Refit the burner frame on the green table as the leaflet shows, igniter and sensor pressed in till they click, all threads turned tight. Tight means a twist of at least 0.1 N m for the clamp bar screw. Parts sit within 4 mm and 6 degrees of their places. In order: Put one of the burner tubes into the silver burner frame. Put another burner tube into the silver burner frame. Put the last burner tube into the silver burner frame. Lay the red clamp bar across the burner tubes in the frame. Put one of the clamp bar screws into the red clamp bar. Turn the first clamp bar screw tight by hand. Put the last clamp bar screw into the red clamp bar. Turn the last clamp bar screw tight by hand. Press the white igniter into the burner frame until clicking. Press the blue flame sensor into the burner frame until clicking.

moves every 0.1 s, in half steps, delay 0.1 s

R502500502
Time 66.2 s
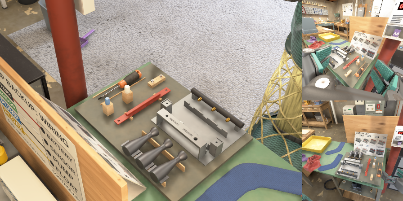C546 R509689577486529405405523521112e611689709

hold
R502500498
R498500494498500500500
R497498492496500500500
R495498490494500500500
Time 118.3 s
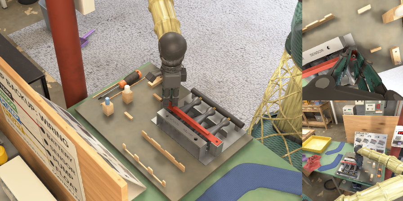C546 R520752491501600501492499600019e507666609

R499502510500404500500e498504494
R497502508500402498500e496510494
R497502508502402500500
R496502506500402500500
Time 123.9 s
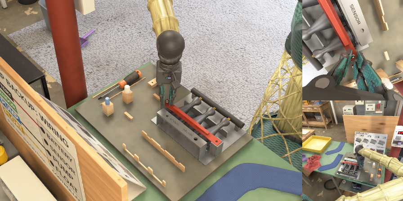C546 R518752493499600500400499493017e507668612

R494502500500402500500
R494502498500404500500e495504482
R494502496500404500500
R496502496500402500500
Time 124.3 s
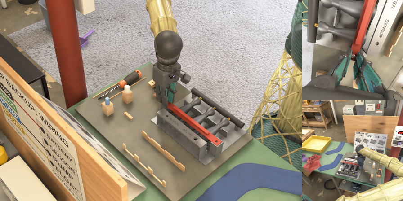C546 R516752493499600500432499427017e507669612

R498502494500402502500
R500502494500402502500
R501502492500402500500
R501502492500406500483
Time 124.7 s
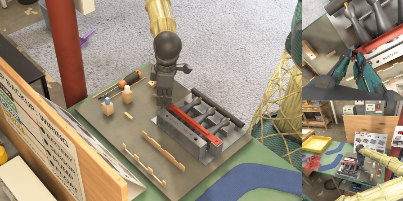C546 R516752491499600499501499400017e507668611

R502502496500436500500
R502502498500476502500
R502502500500496502500
R502502502500502500500
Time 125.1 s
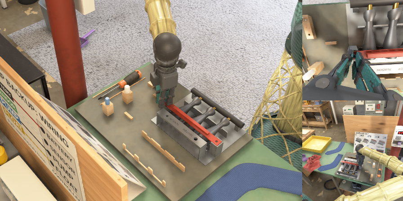C546 R516752490499600499538500408010e506668609

R502502504500534500500e497506488
R501502508500576500500
R501502510500596500500
R503502510500600502500
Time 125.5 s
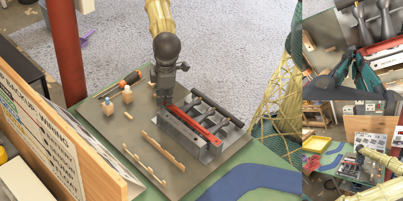C546 R515752491500600499502499400009e506669610

R505500508500600502500
R505502508500600500500
R508502507500600500500
R510500505500600502500e497500486
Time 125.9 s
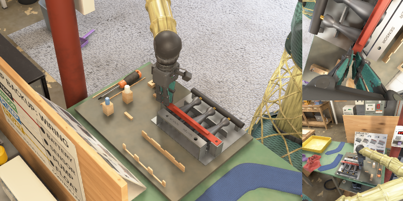C546 R516752493499600500433499426009e507668612

R510500505502600502500
R510502503500600502500
R510502501500600502500
R510502499500600502500
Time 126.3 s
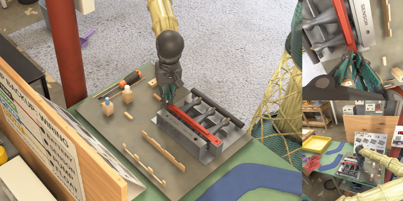C546 R518752494499600500400500493010e507669612

R508502497500598500500
R508502495500600500500e496494476
R506502494502600502500e494498475
R505502492502600502500
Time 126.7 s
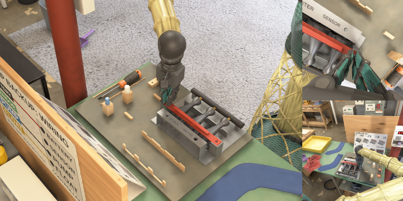C546 R520752493500600500423500563010e507668611

R503502492500600500500
R501502492500600500500
R500502494502580502500
R498502496502540502500
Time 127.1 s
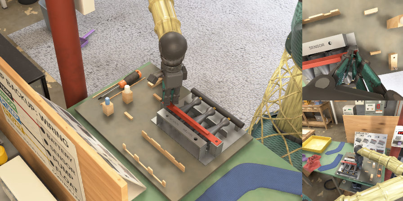C546 R521752491501600500486500599010e507667610

hold
hold
R498502502500498500510
R498502502500488500507
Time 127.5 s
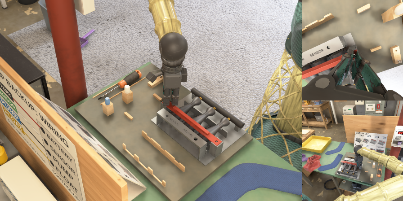C546 R521752491501600501496499600010e506666609

R498502504500452500500
R498502506500418500500
R499502510500404500500
R499502510500402500500
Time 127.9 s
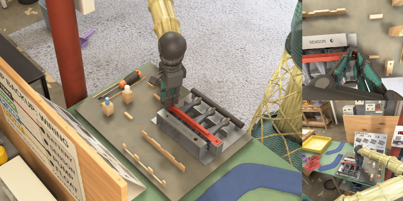C546 R520752492500600501455500589017e507667610

R497502508502402500500e497506492
R496502506502400500500
R494502506500402500500
R494502506500402500500
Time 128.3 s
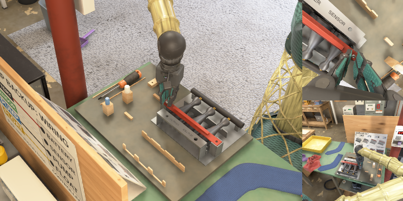C546 R519752493500600501406499533017e507668611

R494502504500402500500
R494502500500402500500
R494502498500402500500
R494502498500402500500
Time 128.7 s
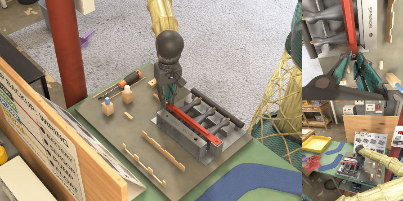C546 R517752493499600500408499460017e507668612

R494502498502402500500e495498482
R496502496500404500500
R498502494500404500500
R500502494500402500500
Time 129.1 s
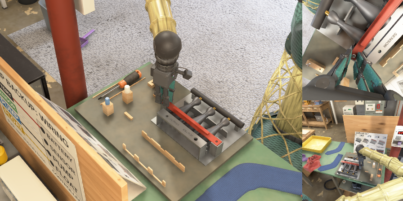C546 R515752492500600499460499408017e507669611

R503502492500402500500
R503502492500402500483e494502475
R500502494500428500500e495500482
R502502498500468502500
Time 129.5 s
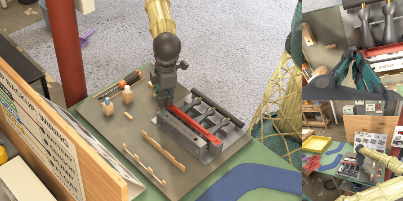C546 R516752490500600500531500405010e506668610

hold
R500502502
R500502504500528500500
R499502508500568500500
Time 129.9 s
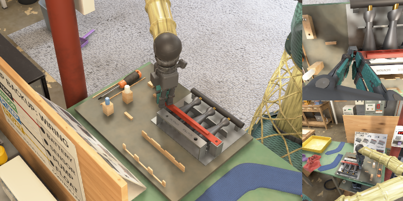C546 R516752490500600499536500407010e506668609

R499502510500592500500
R501502510500600502500
R503502510500600502500e498500496
R505502510500600500500e497506490
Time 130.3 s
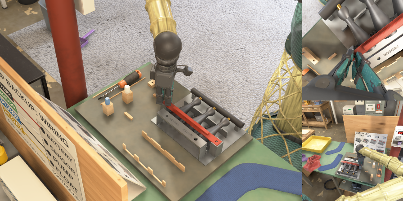C546 R516752492499600500468499405010e507668611

R505502508500600500500
R507502509500598500500
R508502507500598500500
R510502505502600502500
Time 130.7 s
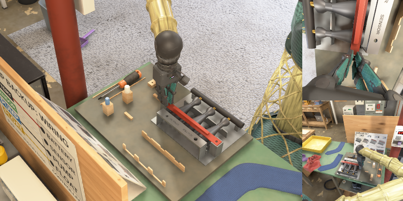C546 R517752493500600500412500453010e507669612

R510502503502600502500
R510502503500600502500
R510502501502600502500
R510502499502600500500e496494478
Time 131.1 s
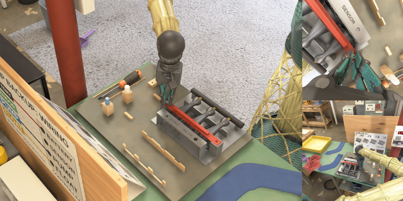C546 R519752493499600500404499526010e507668612

R508502497502600500500e496496478
R508502497502600500500e496492476
R506502494502600500500e494492473
R504502494502598500500
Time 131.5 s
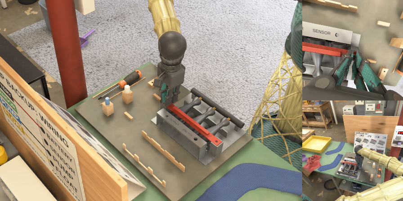C546 R520752492500600500449500586010e507668611

R504502494502586500500
R502502498502550500500
hold
R502502502500502500500
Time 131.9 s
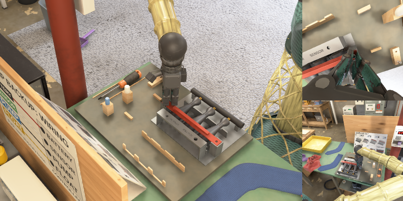C546 R520752491501600500496500600010e506667609

hold
R502502502500500500510
R502502502500496500507
R502502504500482500500
R502502506500446500500
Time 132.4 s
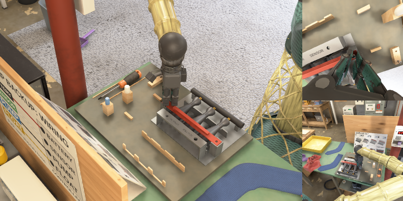C546 R520752491501600500495500600017e506667609

R499502508502414500500
R499502508502404500500
R497502508500402500500
R497502508500402500500e498506494
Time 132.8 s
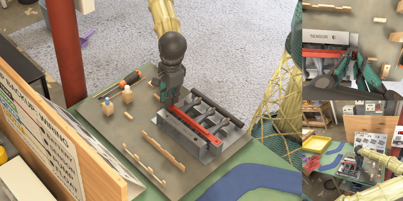C546 R520752492500600501443499582017e507667610

R495502508500402500500e499504492
R494502506500402500500e499500490
R494502502502402500500
R494502502502402500500
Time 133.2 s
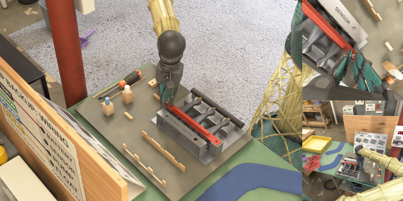C546 R518752494499600500402499521017e507668612

R492502499500402500500
R492502499500402500500e495506484
R494502498500404500500
R496502496500404500500
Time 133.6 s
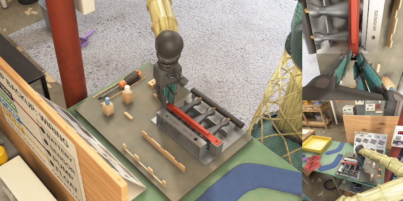C546 R517752493499600500415499448017e507669612

R498502494500402500500
R498502494500402500500
R500502494500402500500
R500502494500402500500
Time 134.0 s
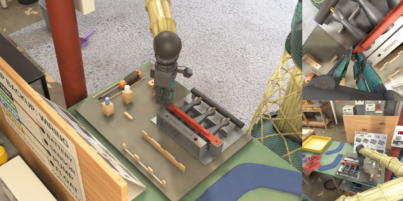C546 R516752492500600499473499404017e507668611

R501502492500404502483
R500502494500436502500
R502502498500476500500
hold
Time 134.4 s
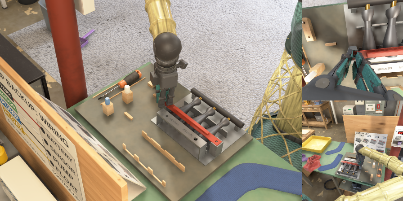C546 R516752490500600499536500407010e506667609

R502502502500502500500
R502502504500534502500e497504490
R499502508500574502500
R501502510500596500500
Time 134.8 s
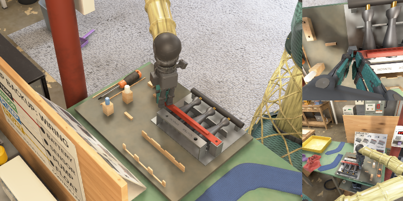C546 R516752490499600499528500404010e506668610

R503502510500600500500
R503502510500598500500
R505502508500598500500
R507502509500600502500e497504488
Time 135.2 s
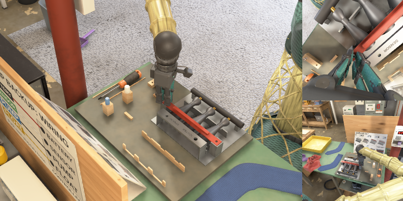C546 R516752492499600500456499410010e507668611

R508502507500600502500
R510502505500598500500
R510502503500598500500
R510502503500600500500
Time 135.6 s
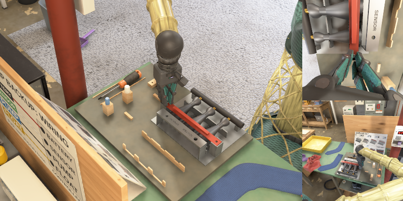C546 R517752493499600500406499465010e507669612

R510502501500600500500
R510502499502598500500
R508502497500598500500
R508502497500600500500e496498480
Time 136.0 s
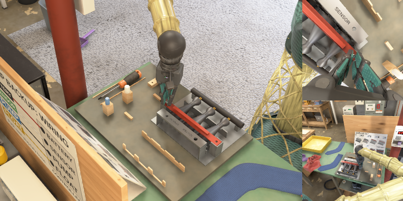C546 R519752493500600501408499539010e507668611

R506502494500598500500
R504502494500598500500
R505502492500598500500
R502502494500580500500
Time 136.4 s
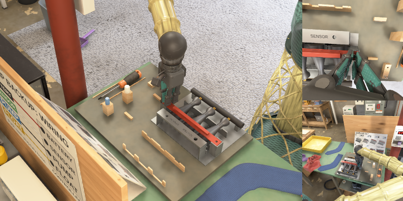C546 R520752492501600501460500592010e507667610

R502502498500540500500
hold
hold
R502502502500498500510
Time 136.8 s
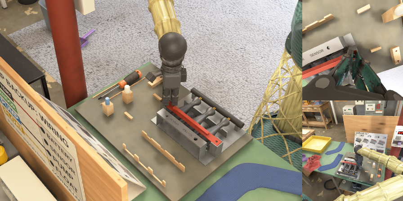C546 R521752491501600501496500600010e506666609

R502502502500488500507
R500502506500454500500
R499502508500420500500
R499502508500404500500e499504492
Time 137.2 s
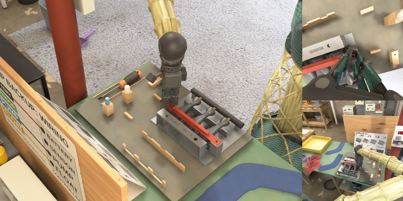C546 R520752492501600500480500598016e507666609

R499502508500400500500e499506492
R497502508502402500500e497504490
R495502508500402500500
R494504504500402500500
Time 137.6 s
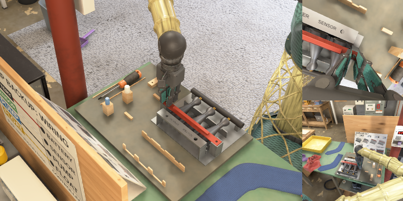C546 R519752493500600501419499559017e507668611

R494502504500402500500
R494502502502402500500
R492502501500402500500
R492502499500402500500
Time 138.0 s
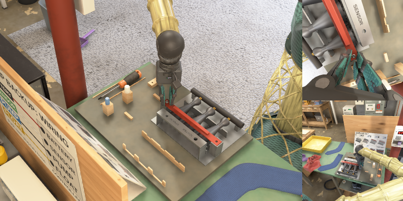C546 R518752493499600501401499487017e507668612

R494502498500404500500e495502482
R496502496500404500500
R496502496500402502500
R498502494500402502500
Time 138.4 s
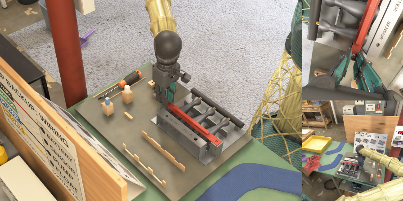C546 R516752493500600500436500423017e507669612

R501502492500402500500
R501502492500402500500
R500502494500402500483
R500502496500428500500e496502480
